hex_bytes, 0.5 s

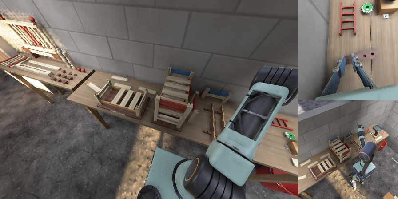R 760 631 380, 35 94 -2, -6 0 -100, 22. Base. Camera 713, 0 80 61, 100 0 0

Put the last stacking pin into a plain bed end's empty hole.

7797FB913800800800D7B800800800
